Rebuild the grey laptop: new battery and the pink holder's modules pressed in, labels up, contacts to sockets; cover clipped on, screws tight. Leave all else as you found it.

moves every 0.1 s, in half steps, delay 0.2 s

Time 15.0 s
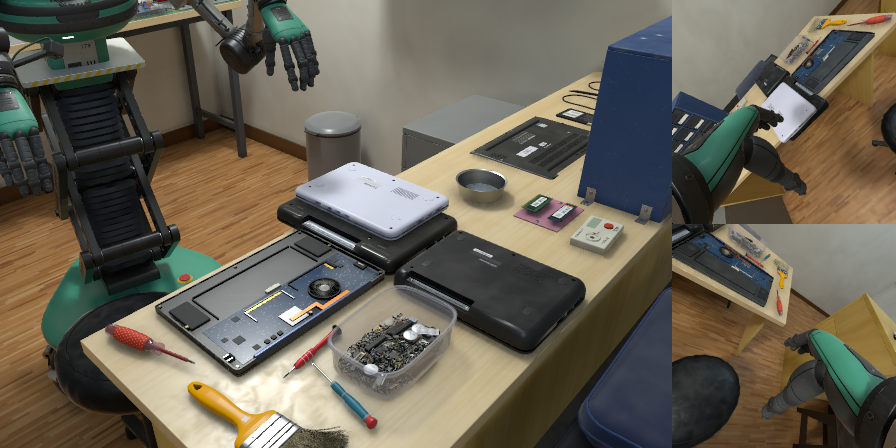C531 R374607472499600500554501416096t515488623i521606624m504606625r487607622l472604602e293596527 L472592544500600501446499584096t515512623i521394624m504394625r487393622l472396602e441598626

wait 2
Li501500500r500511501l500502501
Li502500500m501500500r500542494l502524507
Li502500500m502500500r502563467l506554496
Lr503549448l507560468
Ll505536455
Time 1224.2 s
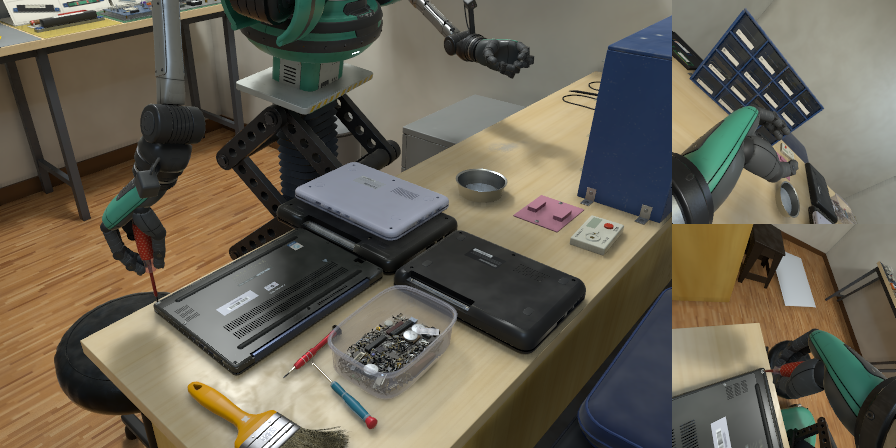C531 R428623429516599506401516500010t516533624i523559625m506556625r490543556l478542551e447501474 L590595575479500402402500521042t515482624i523425626m506425625r490460566l479461560e535562691

hold
R502500501500508500500
R502502501500522500500
R502504501501540498500
R503506503501554498500
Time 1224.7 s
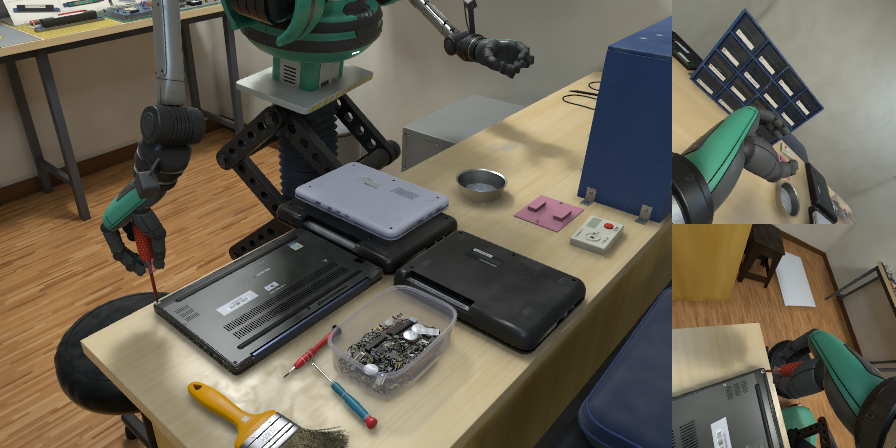C531 R428623429516599506401516502010t516533624i523559625m506556625r490543556l478542551e447501473 L590595575479500402402500521042t515482624i523425626m506425625r490460566l479461560e535562691

R503504503500566500500
R502504501500574500500
R502504501501580498500
R502504501501580498500
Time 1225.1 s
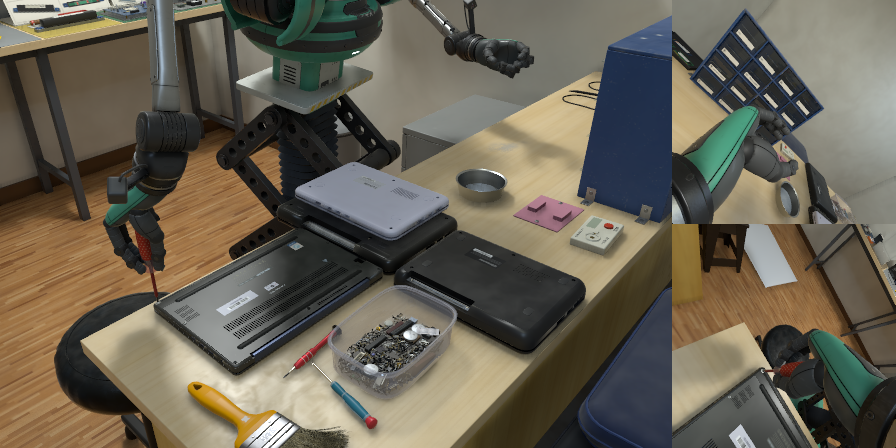C531 R429623429517599499409516537010t516533624i523559625m506556625r490543556l478542551e445504472 L590595575479500402402500521042t515482624i523425626m506425625r490460566l479461560e535562691

R502506501503574500500
R502504501503564500500
R500504500501546498500
R500504500
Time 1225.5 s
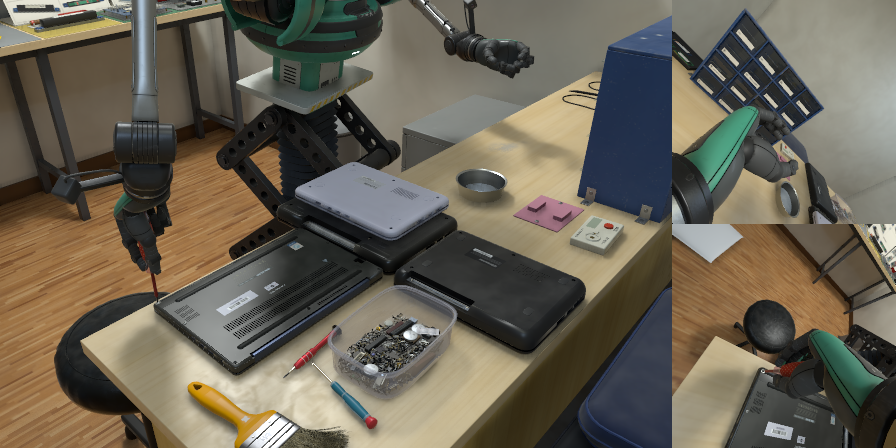C531 R429623429514599490442516580010t515533624i523559625m506556625r490543556l478542551e442509469 L590595575479500402402500521042t515482624i523425626m506425625r490460566l479461560e535562691

hold
hold
R500504500500508500500
R500506500500524500500
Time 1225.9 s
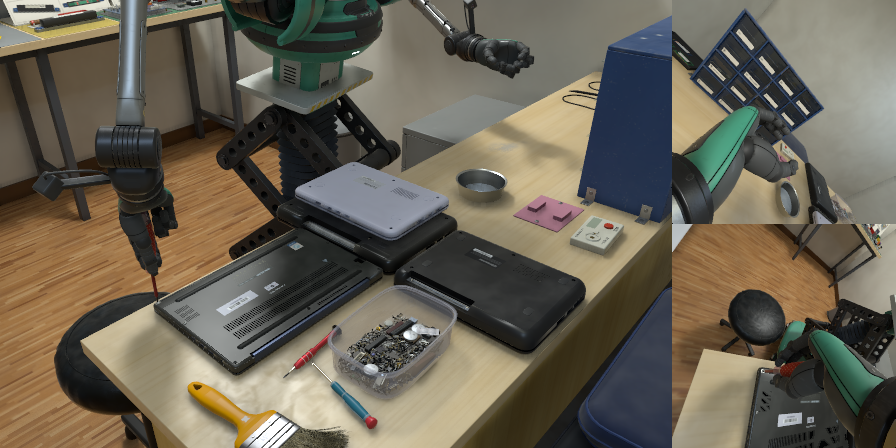C531 R429623429513598488460516590010t515533624i523559625m506556625r490543556l478542551e441510469 L590595575478500402402500522042t515482624i523425626m506425625r490460566l479461560e535562691

R500506500500540500500
R501504498501554498500
R500504497503566500500
R500506497502574501500
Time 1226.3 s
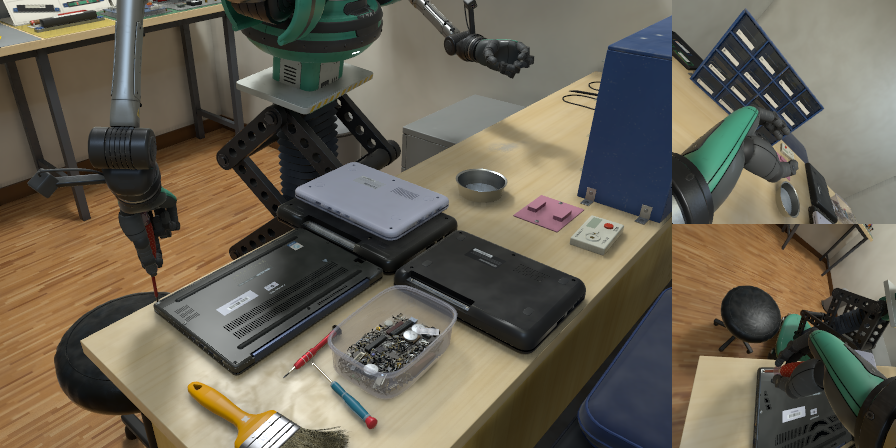C531 R429623429510598486474517595010t515533624i523559625m506556625r490543556l478542551e440511469 L590595575479500402402500521042t515482624i523425626m506425625r490460566l479461560e535562691

R501506498500580500500
R501504498500580500500
R500504497500574500500
R500504497500564500500
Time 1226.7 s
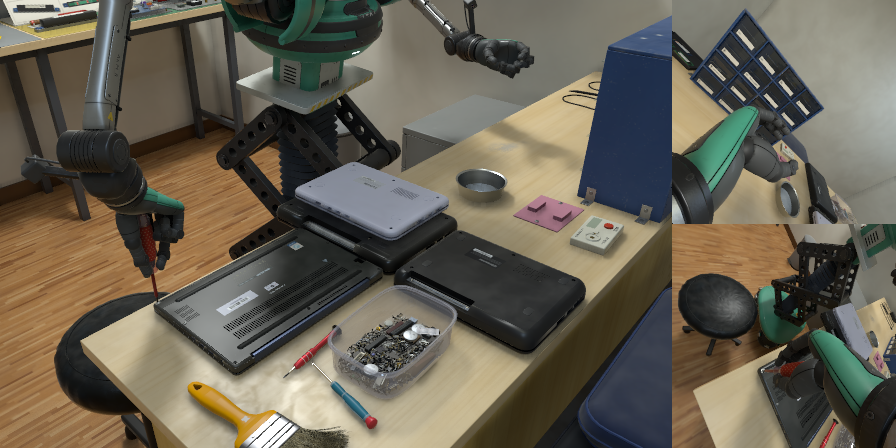C531 R429623429502598483525516595010t515533624i523559625m506556625r490543556l478542551e437513469 L590595575479500402402500521042t515482624i523425626m506425625r490460566l479461560e535562691

R500504497500546500500t500517494i498491497
R498504499500522500500
hold
hold
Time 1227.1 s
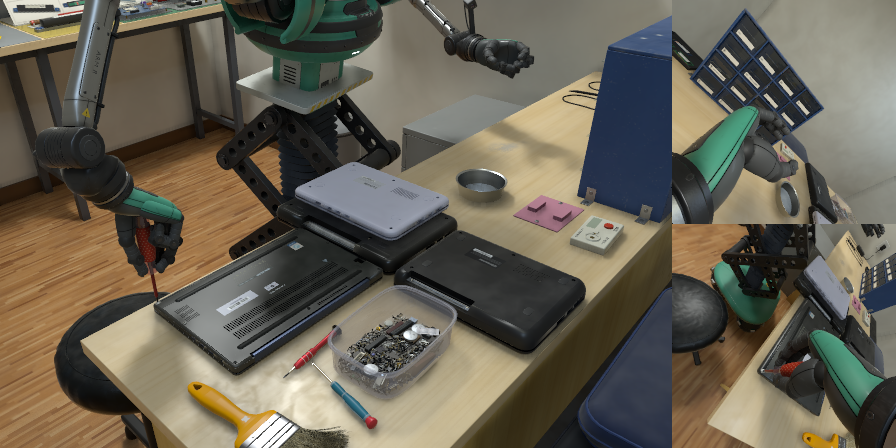C531 R429623428494598484564516575010t515533624i523559625m506556625r490543556l478542551e435513470 L590595575478500402402500522042t515482624i523425626m506425625r490460566l479461560e535562691

R498504499500508500500
R498504499500522500500
R498504499500540500500
R498504499500554500500
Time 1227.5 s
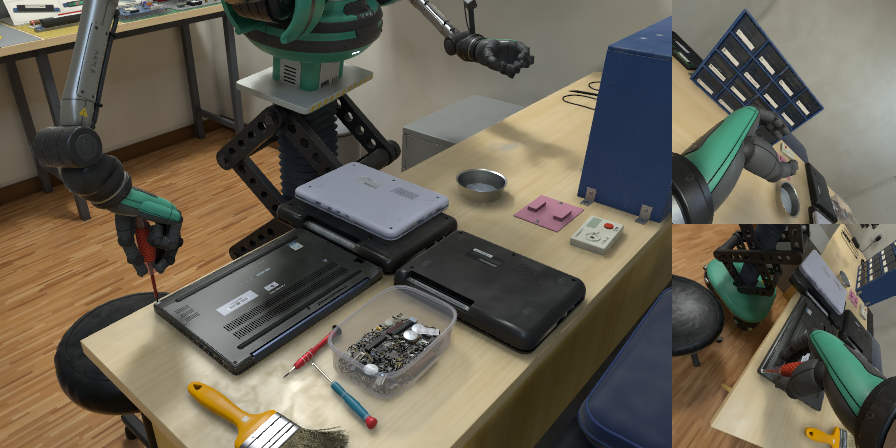C531 R429623428493598484568516572010t515533624i523559625m506556625r490543556l478542551e435513470 L590595575478500402402500522042t515482624i523425626m506425625r490460566l479461560e535562691

R497504497500566500500
R498504496500576500500
R498504496500580500500
R497504497502580501500
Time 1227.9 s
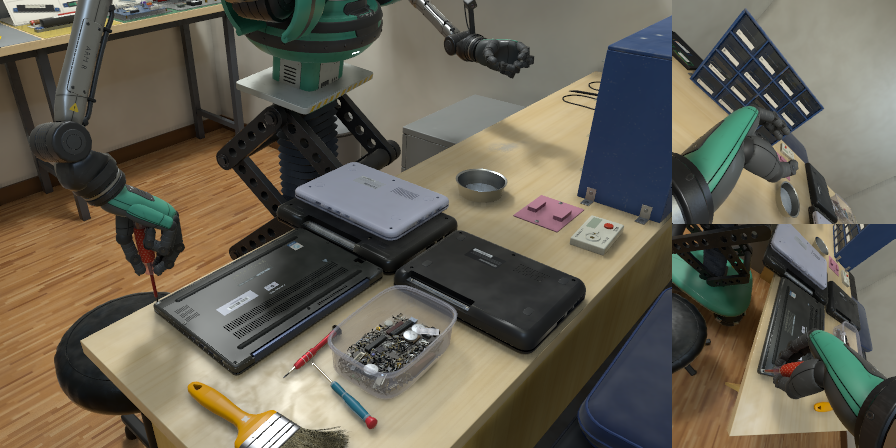C531 R429623428488598487589516543010t515533624i523559625m506556625r490543556l478542551e434511472 L590595575479500402402500521042t515482624i523425626m506425625r490460566l479461560e535562691

R497504497500574500500
R498504499500564500500
R497504500500546500500
R497504500500522500500
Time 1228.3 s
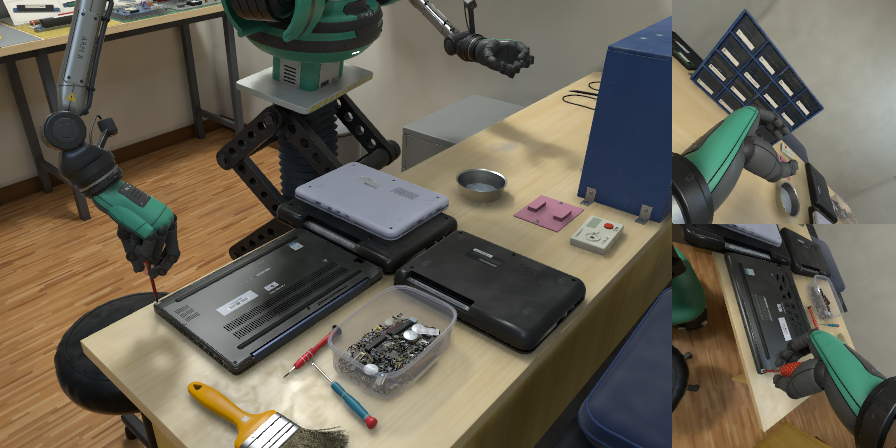C531 R429623428483599496598516489010t515533624i523559625m506556625r490543556l478542551e433507476 L590595575479500402402500521042t515482624i523425626m506425625r490460566l479461560e535562691

hold
hold
R499504502500502500500
R499504502500514500500
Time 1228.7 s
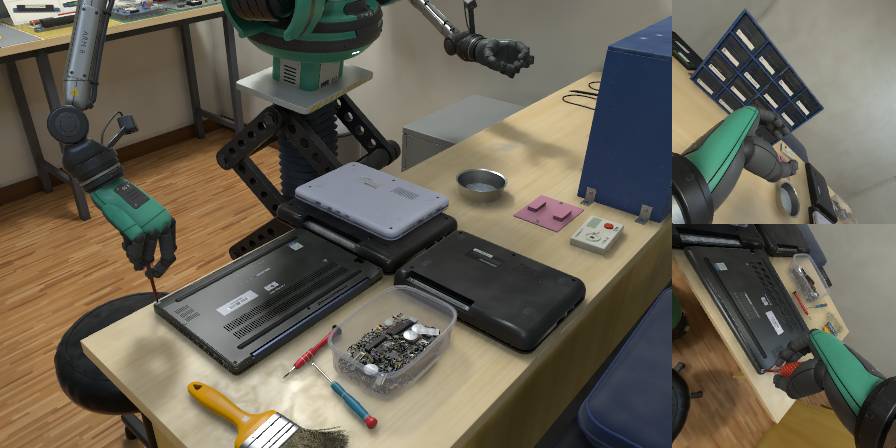C531 R429623428483599499594516469010t515533624i523559625m506556625r490543556l478542551e433505477 L590595575479500402402500521042t515482624i523425626m506425625r490460566l479461560e535562691

R499504502500528500500
R499504502502546501500
R497504500502560501500
R497504500500570500500
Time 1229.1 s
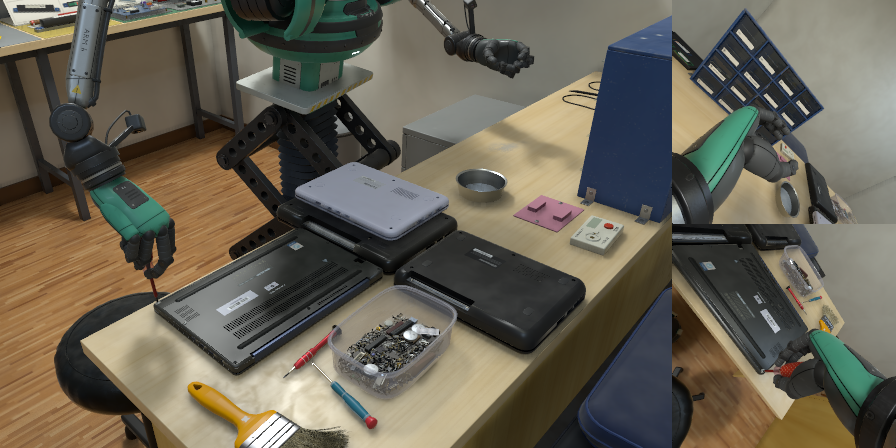C531 R429623428483599501589516456010t515533624i523559625m506556625r490543556l478542551e433504478 L590595575479500402402500521042t515482624i523425626m506425625r490460566l479461560e535562691

R497506500500576500500
R497504500502580501500
R497504500502580501500
R499504502502570501500
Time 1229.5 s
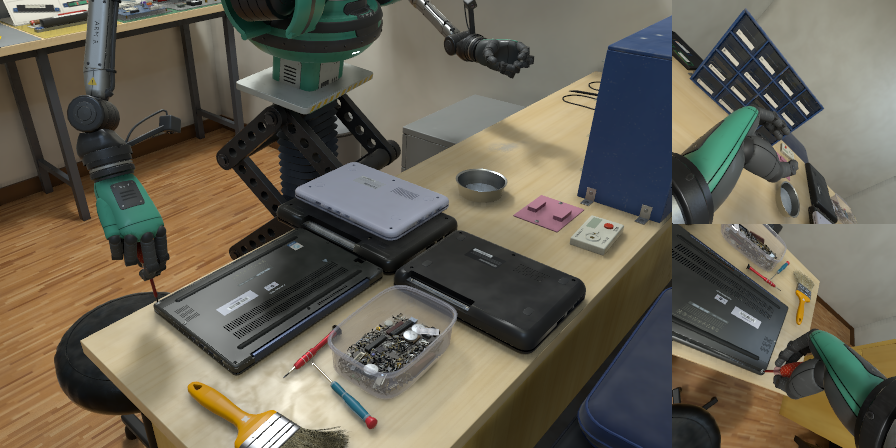C531 R428623428486599509556516418010t515533624i523559625m506556625r490543556l478542551e432501482 L590595575479500402402500521042t515482624i523425626m506425625r490460566l479461560e535562691

R500504503500558500500
R500504503500534500500
R500504503501514498500
R500504500
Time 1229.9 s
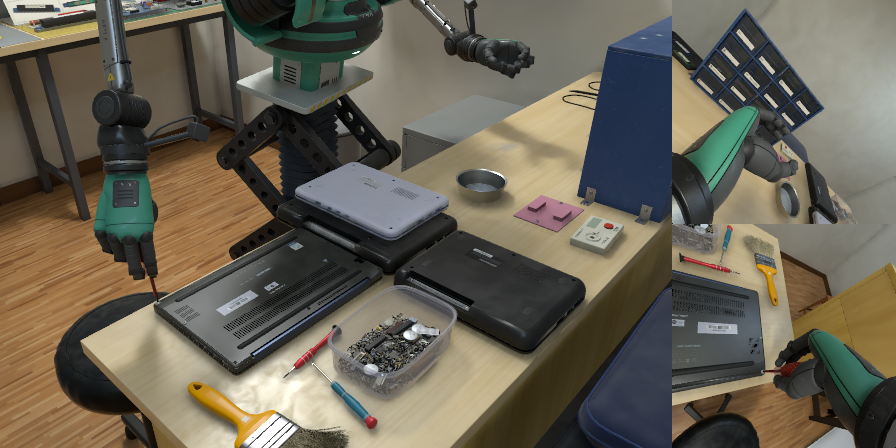C531 R428623428492599514512515402010t514533624i523559625m506556625r490543556l478542551e421503491 L590595575478500402402500522042t515482624i523425626m506425625r490460566l479461560e535562691

hold
hold
R499494502e516486493
R499486502500496500500t502517494i499491497e533472488
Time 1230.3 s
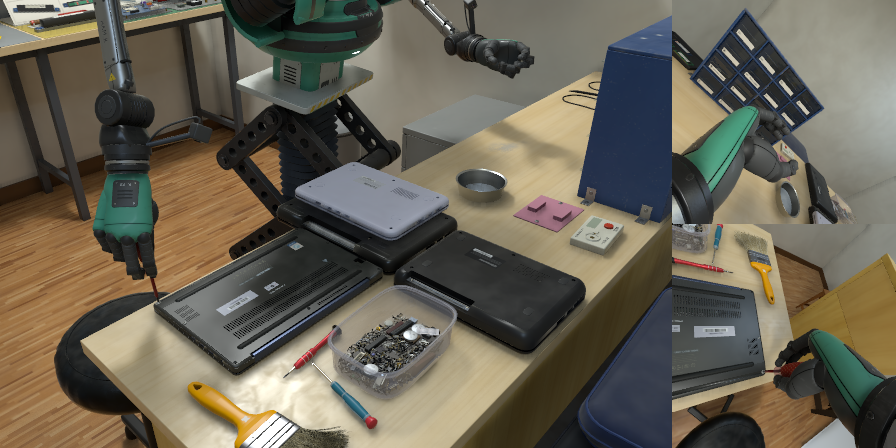C531 R428623428492599515509516402010t515533624i523559625m506556625r490543556l478542551e418504493 L590595575478500402402500522042t515482624i523425626m506425625r490460566l479461560e535562691

R500486500499476502500e562464468
R503492500500456500500e580470449
R500498497499446502500e570486451
R500502503503442500500
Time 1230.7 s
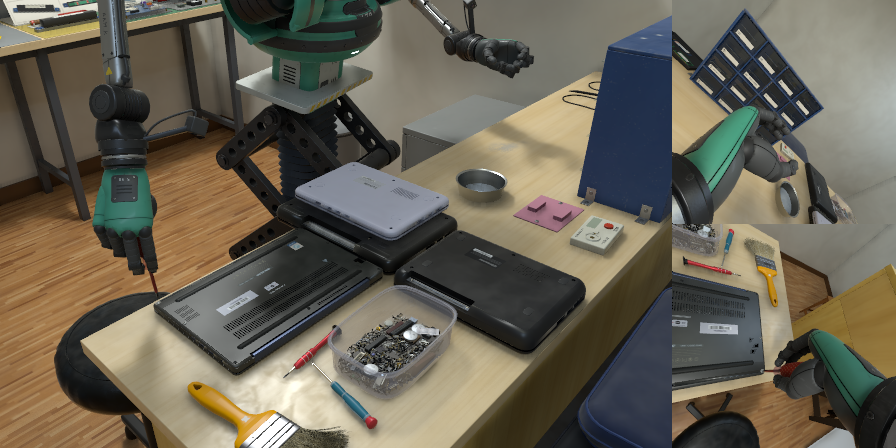C531 R428621428490599514521516403010t515533624i524559625m506556625r490543556l478542551e425500490 L590594575479500402402500521042t515482624i523425626m506425625r490460566l479461560e535562691

R502500501501424498500
R502498501498402499500
R502500504498388499500
R499500504500386500500
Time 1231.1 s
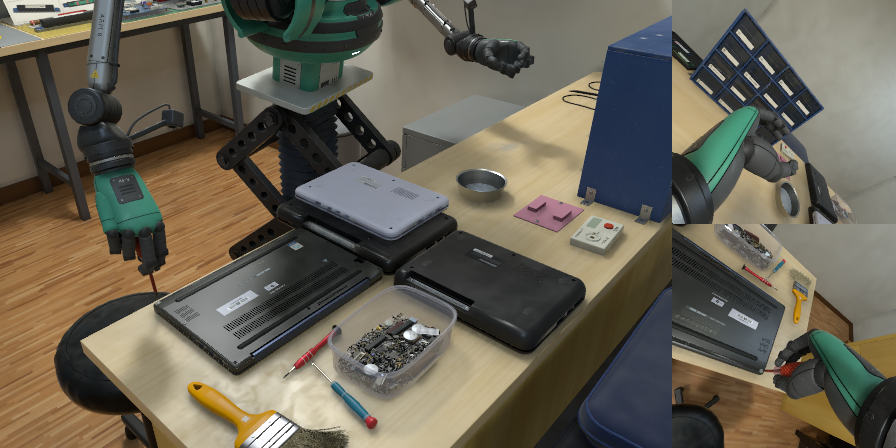C531 R428621428484598508565517426010t515533624i524559625m506556625r490543556l478542551e436499481 L590594575479500402402500521042t515482624i523425626m506425625r490460566l479461560e535562691

R499500504500386500500
R500500503500386500500
R500500503500384500500
R497500503500384500500
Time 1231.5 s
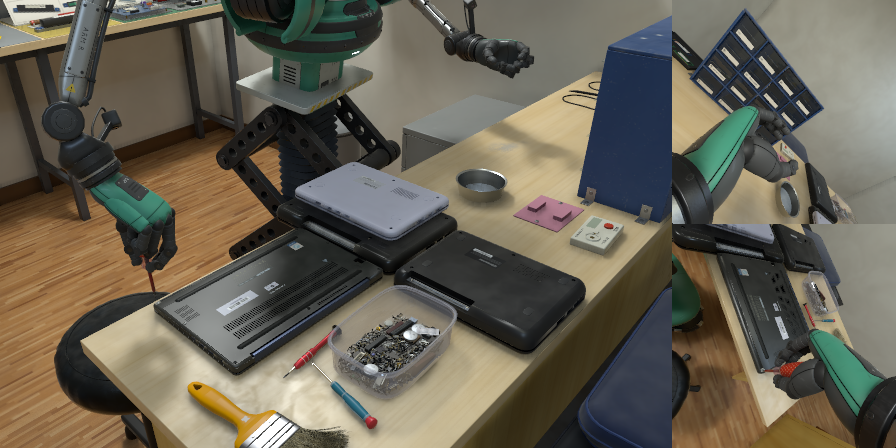C531 R428621428483598494599517499010t515533624i524559625m506556625r490543556l478542551e436505476 L590594575479500402402500521042t515482624i523425626m506425625r490460566l479461560e535562691

R499500502498386499500
R499500502498386499500
R499500502500386500500
R497498500499386502500e523500488
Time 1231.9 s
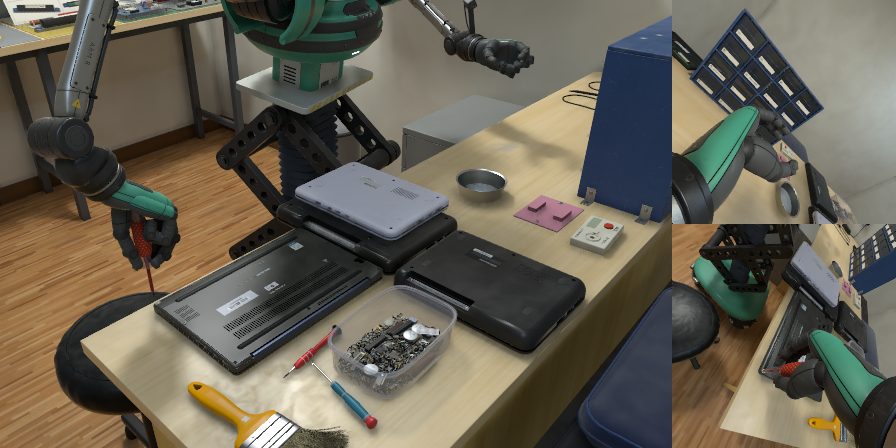C531 R428621429493598484567517573010t515533624i524559625m506556625r490543556l478542551e437510471 L590594575479500402402500521042t515482624i523425626m506425625r490460566l479461560e535562691

R498500499497386500500
R498500499498386499500
R498500499498386499500
R498498499498386499500
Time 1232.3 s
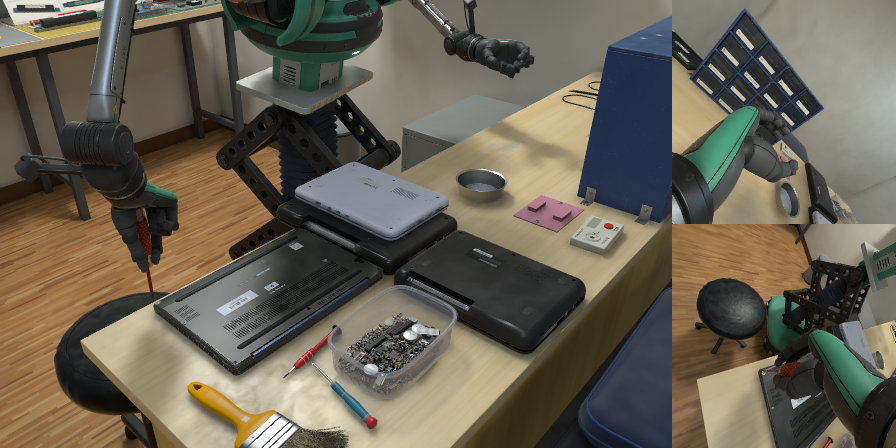C531 R428621429508598484491517598010t515533624i524559625m506556625r490543556l478542551e440511469 L590594575479500402402500521042t515482624i523425626m506425625r490460566l479461560e535562691

R500498497497386500500t503517494m500495497
R500500497497386500500e526466513
R501500496500386500500
R501500496500390500500
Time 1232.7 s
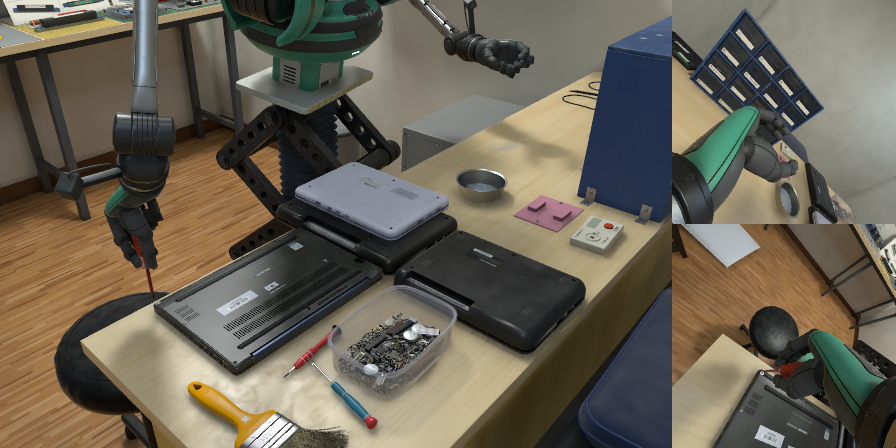C531 R428621429518598495421517559010t515533624i524559625m506556625r490543556l478542551e444506471 L590594575479500402402500521042t515482624i523425626m506425625r490460566l479461560e535562691

R503502500498428499500
R503500500498472499500
hold
hold
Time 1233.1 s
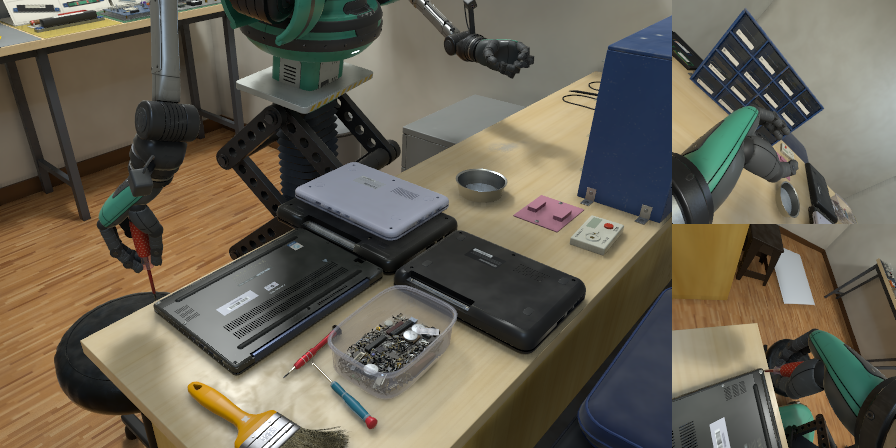C531 R428622429517598508402517500010t516533624i524559625m506556625r490543556l478542551e447500474 L590595575479500402402500521042t515482624i523425626m506425625r490460566l479461560e535562691

R503504500
R504506501
R503506500
hold
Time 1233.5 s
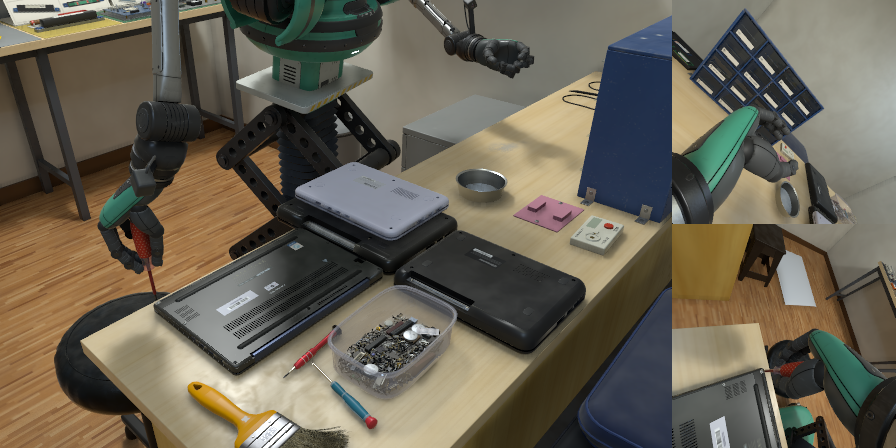C531 R428622429517598508401517500010t516533624i524559625m506556625r490543556l478542551e448500474 L590594575479500402402500521042t515482624i523425626m506425625r490460566l479461560e535562691

R500502500
R500504500
hold
hold
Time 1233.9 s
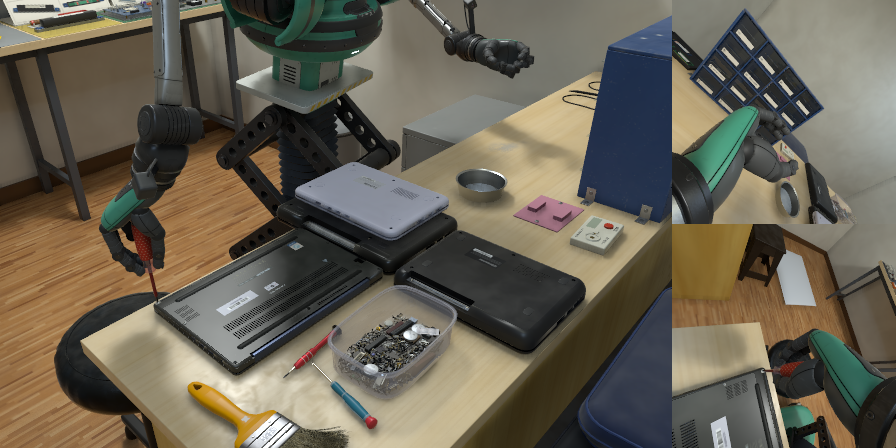C531 R428623429517598507401517500010t516533624i524559625m506556625r490543556l478542551e448501473 L590594575479500402402500521042t515482624i523425626m506425625r490460566l479461560e535562691

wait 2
R502502501500502500500
R502502501500514500500
R502502501500530500500
R502504501500548500500
R502504501500560500500
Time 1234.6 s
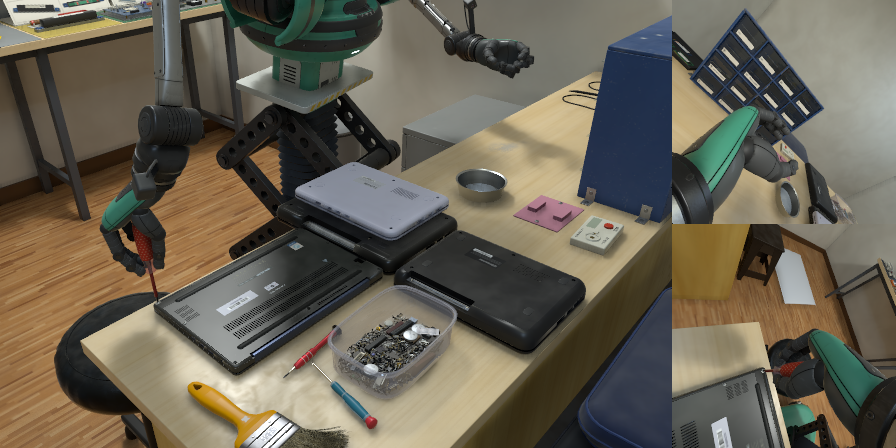C531 R428623429517598506402517504010t516533624i524559625m506556624r490543556l478542551e448501473 L590595575479500402402500521042t515482624i523425626m506425625r490460566l479461560e535562691

R500504503501570498500
R502504501501578498500
R502504501501582498500
R502504501501578498500
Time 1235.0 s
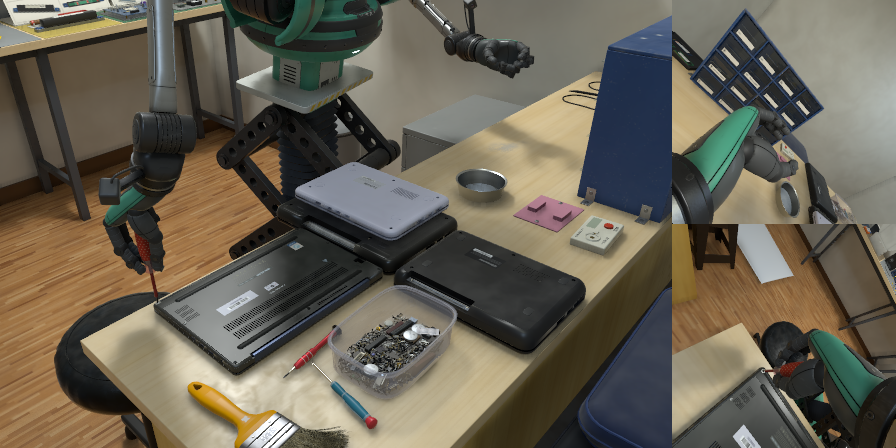C531 R429623429518598499411517543010t516533624i524559625m506556624r490543556l478542551e446504471 L590595575479500402402500521042t515482624i523425626m506425625r490460566l479461560e535562691

R502504501501570498500
R502504501500556500500
R500504500500534500500
hold
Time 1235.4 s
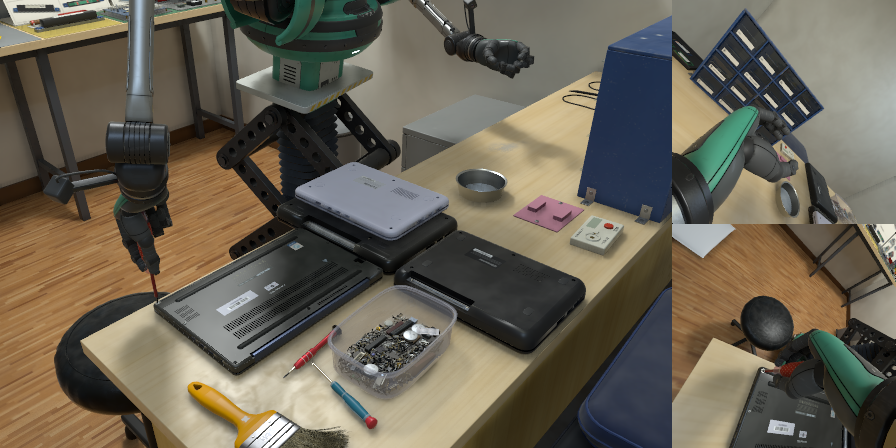C531 R429623429516598489447518583010t516533624i524559625m506556624r490543556l478542551e443509469 L590595575479500402402500521042t515482624i523425626m506425625r490460566l479461560e535562691

hold
R499504502500502500500
R499504502500516500500
R500504500500532500500
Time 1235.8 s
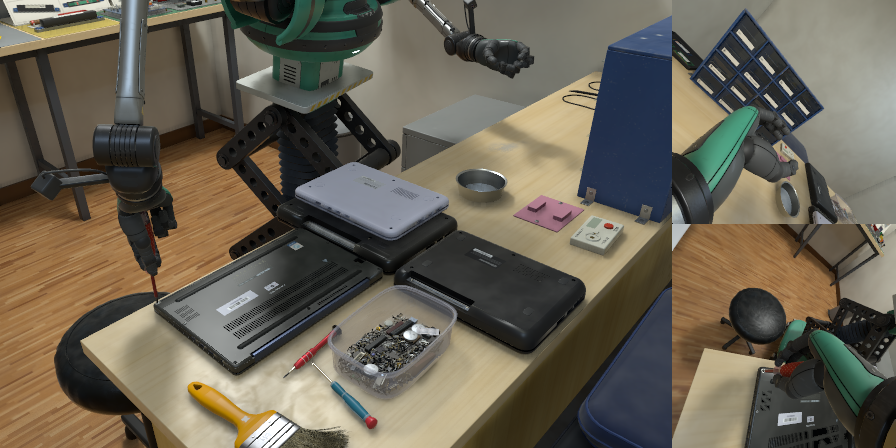C531 R429623429514598487460518590010t516533624i524559625m506556624r490543556l478542551e442510469 L590595575479500402402500521042t515482624i523425626m506425625r490460566l479461560e535562691

R500504500503548500500
R500504500503560500500
R501504498500570500500
R501504498500578500500
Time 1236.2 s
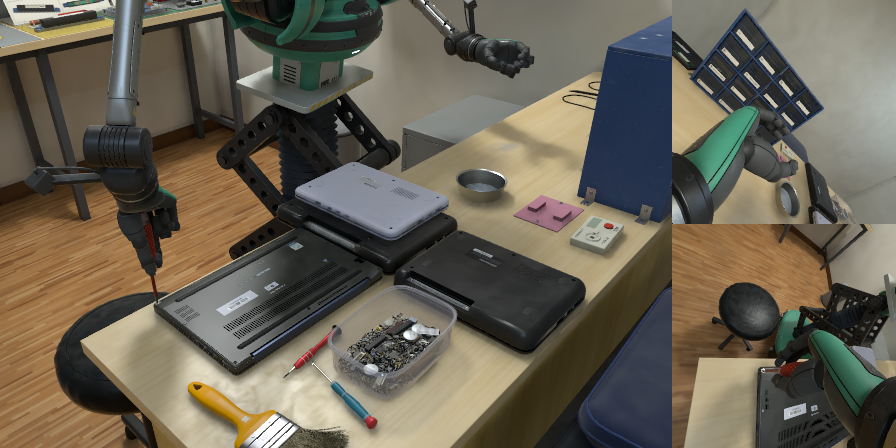C531 R429623429511598484479518596010t516533624i524559625m506556624r490543556l478542551e441511469 L590595575479500402402500521042t515482624i523425626m506425625r490460566l479461560e535562691

R501504498502580501500
R501504498503578500500
R501504498501570498500
R501504498500558500500
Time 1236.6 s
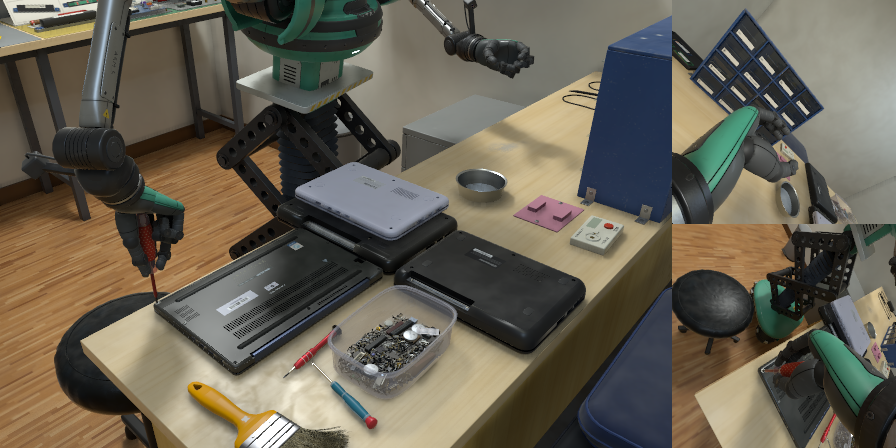C531 R429623429501598481531518593010t516533624i524559625m506556624r490543556l478542551e438512469 L590595575479500402402500521042t515482624i523425626m506425625r490460566l479461560e535562691

R500504500500534500500i498490497m500496499
hold
hold
hold
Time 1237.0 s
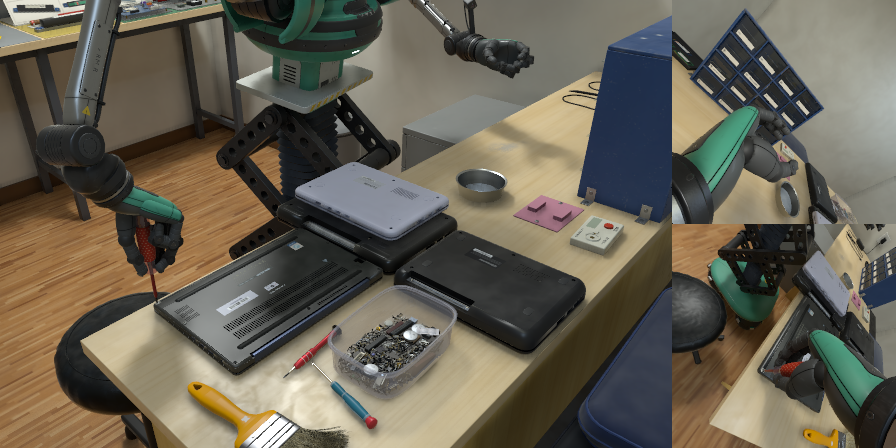C531 R429623428493598482565518574010t516533624i524559625m506556624r490543556l478542551e436512470 L590595575479500402402500521042t515482624i523425626m506425625r490460566l479461560e535562691

R498504499500508500500
R498504499500522500500
R500504500502540501500
R501504498502554501500
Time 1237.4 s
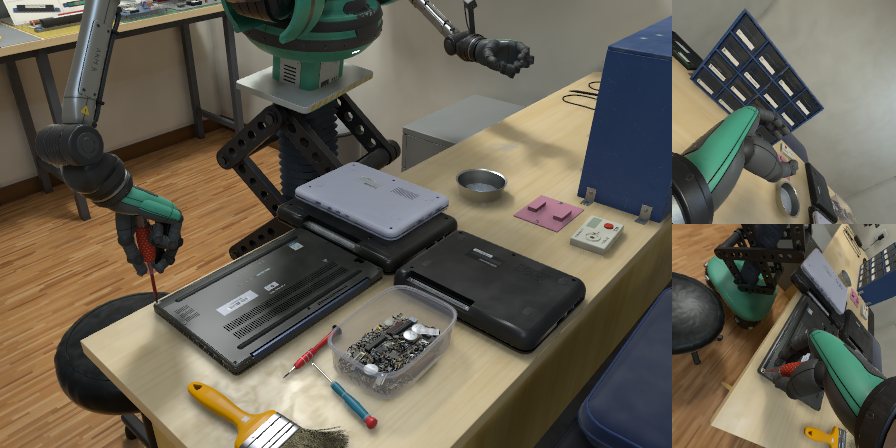C531 R429623428493598482567518572009t516533624i524559626m506556625r490543556l478542551e436512470 L590595575479500402402500521042t515482624i523425626m506425625r490460566l479461560e535562691

R500504497500566500500
R498504499500576500500
R498504499500580500500
R500504497500580500500
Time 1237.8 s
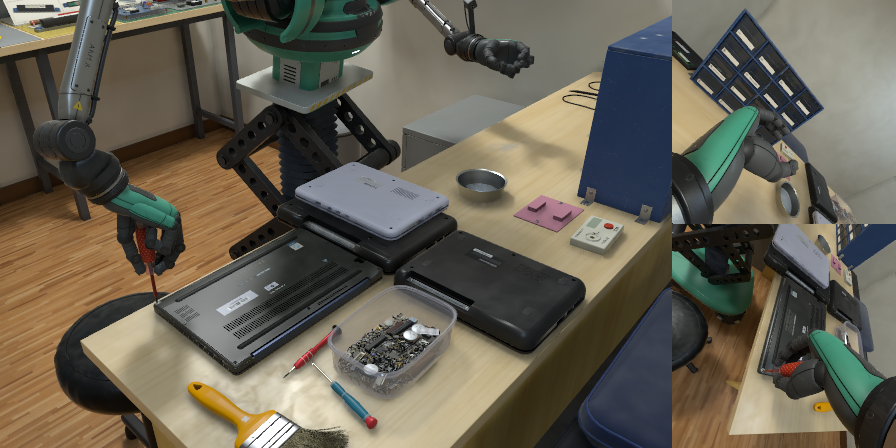C531 R429623428487598486588518543009t516533624i524558626m506556625r490543556l478542551e435510472 L590595575479500402402500521042t515482624i523425626m506425625r490460566l479461560e535562691

R498504499501574498500
R498504499501566498500
R498504499500546500500
R499504502502522501500
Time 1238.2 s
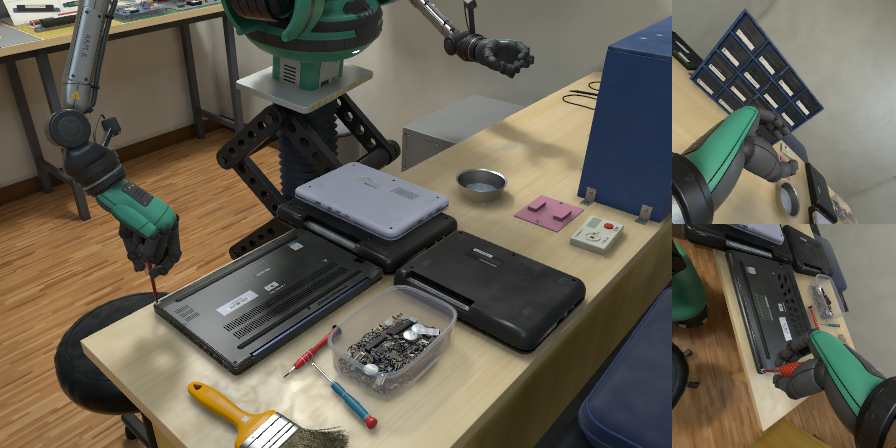C531 R429623428481598495598518490009t516533624i524558626m506556625r490543556l478542551e435506475 L590595575479500402402500521042t515482624i523425626m506425625r490460566l479461560e535562691

hold
hold
R499504502500502500500
R500504500500516500500
